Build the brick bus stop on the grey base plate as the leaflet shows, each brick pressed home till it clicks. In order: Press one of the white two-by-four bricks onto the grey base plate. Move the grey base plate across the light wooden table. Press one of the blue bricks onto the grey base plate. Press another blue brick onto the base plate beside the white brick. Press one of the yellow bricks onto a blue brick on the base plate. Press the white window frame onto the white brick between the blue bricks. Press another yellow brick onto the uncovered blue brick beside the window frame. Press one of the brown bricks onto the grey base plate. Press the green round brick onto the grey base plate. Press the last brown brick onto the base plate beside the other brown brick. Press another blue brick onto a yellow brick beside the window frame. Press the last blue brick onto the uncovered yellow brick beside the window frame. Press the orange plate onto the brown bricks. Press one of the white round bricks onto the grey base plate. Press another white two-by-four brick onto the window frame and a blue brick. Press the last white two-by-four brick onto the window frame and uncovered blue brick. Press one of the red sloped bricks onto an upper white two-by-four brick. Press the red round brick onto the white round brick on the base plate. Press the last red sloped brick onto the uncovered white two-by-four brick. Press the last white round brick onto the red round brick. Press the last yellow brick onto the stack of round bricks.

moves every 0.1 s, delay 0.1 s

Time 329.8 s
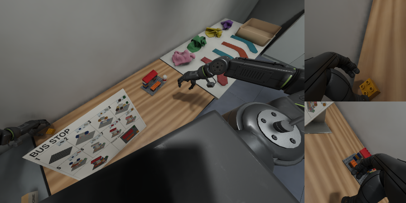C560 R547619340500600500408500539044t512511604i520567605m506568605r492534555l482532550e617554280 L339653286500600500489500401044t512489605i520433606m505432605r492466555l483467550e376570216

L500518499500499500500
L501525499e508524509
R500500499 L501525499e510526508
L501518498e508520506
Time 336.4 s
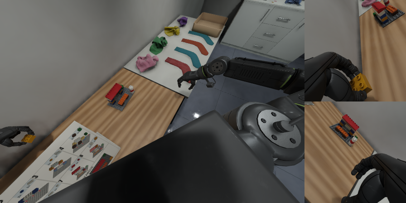C560 R546619340500600500408500539044t512511604i520567605m506568605r492534555l482532550e617554281 L357623270500600500487500401026t512481604i520442606m505442605r492465547l482465543e378553183

L552498550500504500500
L554498551501504500500
L555499552501504500500
L555499552501504500500e493509548
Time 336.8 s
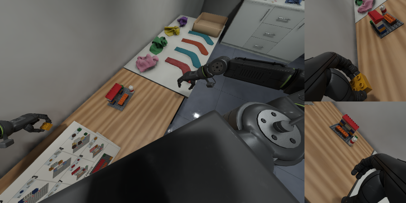C560 R546619340500600500408500539044t512511604i520567605m506568605r492534555l482532550e617554281 L370622283500600500483500401026t512481604i520442606m505442605r492465547l482465543e375556192

L555499552501504500500e496511554
L555499552500505500500e498509555
L555499552500505500500
L555499552501505500500
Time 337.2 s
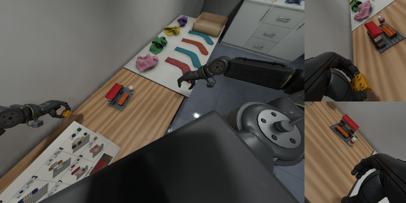C560 R546619340500600500408500539044t512511604i520567605m506568605r492534555l482532550e617554281 L389622302500600500478500402026t512481604i520442606m505442605r492465547l482465543e374560208

L555499552501504500500
L555499552501504500500
L555499552501504500500
L556501551501504500500
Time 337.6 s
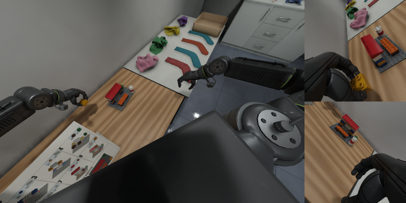C560 R546618340500600500408500539044t512511604i520567605m506568605r492534555l482532550e617554280 L406622318500600500473500404026t512481604i520442606m505442605r492465547l482465543e376563227

L556504550501504500500e529509562
L557509548501504500500e534509561
L557514547501505500500
L557518545500505500500
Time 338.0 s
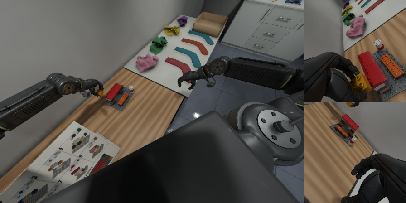C560 R546619340500600500408500539044t512511604i520567605m506568605r492534555l482532550e617554280 L424623335500600500469500405026t512481604i520442606m505442605r492465547l482465543e384567246

L557520544
L557521543501504500500
L556522542501504500500
L553525539501504500500
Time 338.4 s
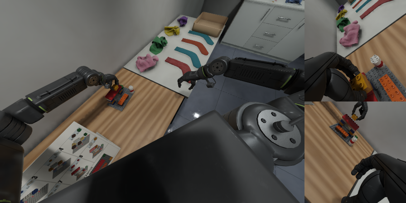C560 R546619339500600500408500539044t512511604i520567605m506568605r492534555l482532550e617554280 L442629349500600499465499407026t512481604i520442606m505442605r492465547l482465543e398571263

L547527535501504501500
L534529525
L521527515501502500500
L509520506
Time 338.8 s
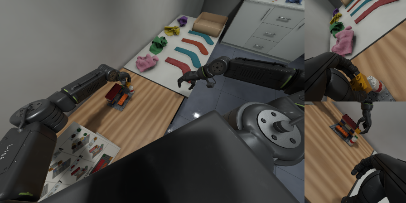C560 R546619339500600500408500539044t512511604i520567605m506568605r492534555l482532550e617554280 L457637361500600499460499408026t512481604i520442606m505442605r492465547l482465543e417576274

L503511502
L500505499e505500502
hold
hold
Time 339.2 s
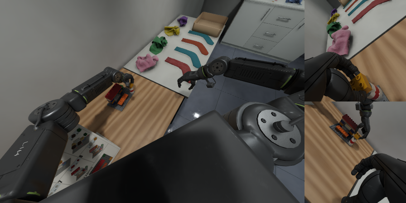C560 R546619339500600500408500539044t512511604i520567605m506568605r492534555l482532550e617554280 L460642363500600499460500409026t512481604i520442606m505442605r492465547l482465543e422579276

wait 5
L499499498
hold
hold
hold
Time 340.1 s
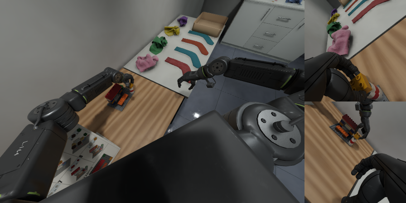C560 R546619339500600500408500539044t512511604i520567605m506568605r492534555l482532550e617554280 L459643363500600500460500409026t512481604i520442606m505442605r492465547l482465543e422579276

L499501499500499499500
L498504500500498499500
L498505500500498499500
L499504499500498499500
L499503499
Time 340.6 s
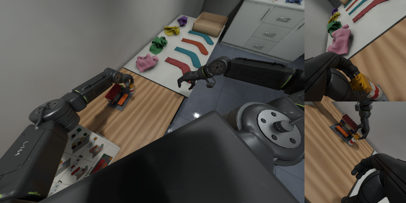C560 R546619339500600500408500539044t512511604i520567605m506568605r492534555l482532550e617554280 L459644363501600499461500408026t512481604i520442606m505442605r492465547l482465543e422579276

L500502498
L500504498
L500505498
L499505498
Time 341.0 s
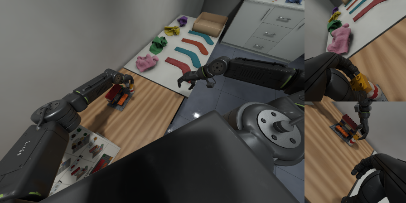C560 R546619339500600500408500539044t512511604i520567605m506568605r492534555l482532550e617554280 L459645363502600499462500408026t512481604i520442606m505442605r492465547l482465543e423580276

hold
hold
hold
L499507499t503472490i498516495m499514495r500499500
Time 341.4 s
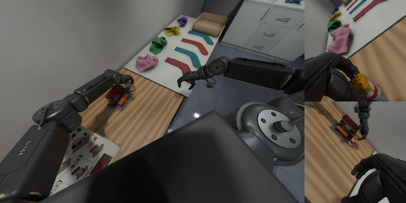C560 R546619340500600500408500539044t512511604i520567605m506568605r492534555l482532550e617554281 L459646364502600500462500408026t512481604i520443606m505442605r492465547l482465543e423580276

L499509498t503469488i498517494m499515494
L499509498i498518494
L499507498
Lt504468487
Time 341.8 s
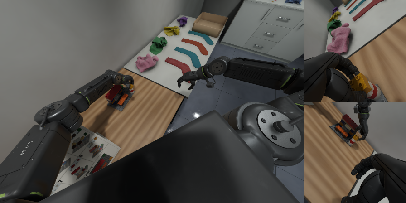C560 R546619340500600500408500539044t512511604i520567605m506568605r492534555l482532550e617554281 L459647364502600500462501408026t512481604i520443605m505442605r492464547l482465543e424581276

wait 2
L499503498t502483496i499509498m500508498
L500500498t500500501i500501500m500501500
L500499498t500501500i500499500m500499500
Lt500501500i500498500m500498500
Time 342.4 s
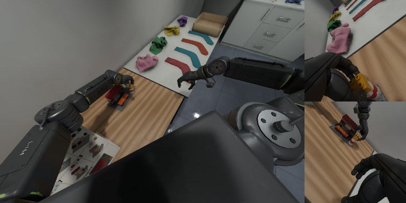C560 R546619340500600500408500539044t512511604i520567605m506568605r492534555l482532550e617554281 L459647364502600500462500408027t512482604i520443606m505442605r492464547l482465543e424581276

Lt500501499i500498500m500498500
L500496497i500497500m500497500
L497488494t501506500i500492500m500492500r500500502l500501503
L493479490t501511500i500487500m500487500r500501503
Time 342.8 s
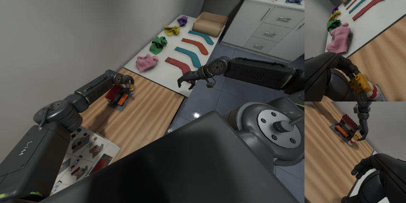C560 R546619339500600500408500539044t512511604i520567605m506568605r492534555l482532550e617554280 L459646363501600499462500408032t512484604i520440606m505440605r492464547l482465543e424581276

L483473477t501512500i500487499m500487500r500502506l501502505
L474470464500499500500l500501503e445483476
L465472451500498500500i500496500m501496500r500500503l500500502e437483466
L460474444500497500500t500501500r500500502l500500501e437483459
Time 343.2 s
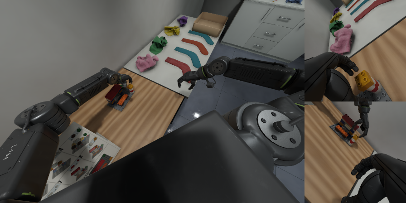C560 R546619339500600500408500539044t512511604i520567605m506568605r492534555l482532550e617554280 L456641360501600500462500408056t513495604i520427605m505426605r492466552l482467547e413577272

L458477440r500500502l500500501
L457478439499497500500l500500501
L457478438l500500501
L456478438499498500500r500500501
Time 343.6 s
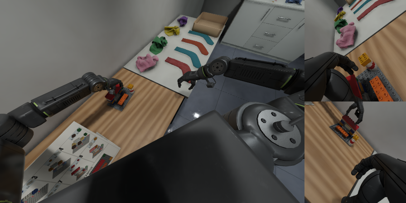C560 R546619339500600500408500539044t512511604i520567605m506568605r492534555l482532550e617554280 L443632341501600501465501406060t513497604i520424606m506424605r492466555l482467549e394572258

L456478438499498501500l501500501
L456478439500498501500e466480437
L458479442500497501500e472479438
L461481446
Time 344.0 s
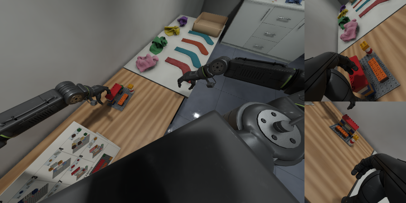C560 R546619340500600500408500539044t512511604i520567605m506568605r492534555l482532550e617554280 L431626325500600501467501406060t513497604i520424606m506424605r492466556l482467550e380568238

L468484454499498500500
L475487464
L485492477
L492496488
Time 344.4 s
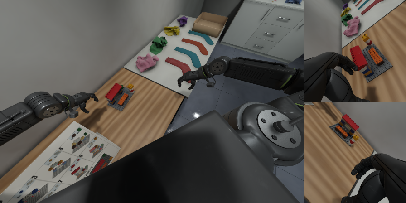C560 R546619340500600500408500539044t512511604i520567605m506568605r492534555l482532550e617554281 L418619308500600501470501405060t513497604i520424606m506424605r492466556l482467550e375562221

hold
hold
hold
hold
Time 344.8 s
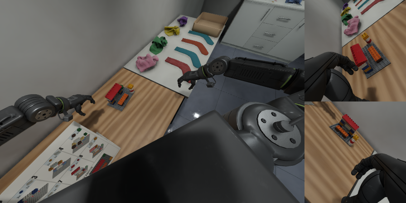C560 R546619340500600500408500539044t512511604i520567605m506568605r492534555l482532550e617554281 L416618305500600500470500405060t513497604i520424606m506424605r492466556l482467550e374561218

hold
hold
hold
hold
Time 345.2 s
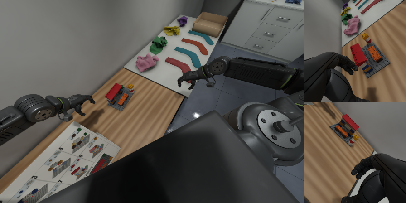C560 R546619340500600500408500539044t512511604i520567605m506568605r492534555l482532550e617554281 L416618305500600500470500405060t513497604i520424606m506424605r492466556l482467550e374561218

hold
hold
hold
hold
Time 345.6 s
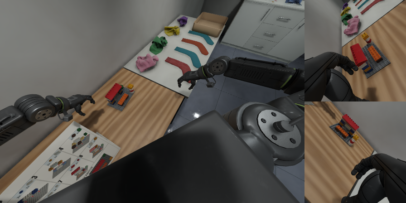C560 R546619340500600500408500539044t512511604i520567605m506568605r492534555l482532550e617554280 L416618305500600500470500405060t513497604i520424606m506424605r492466556l482467550e374561218

done
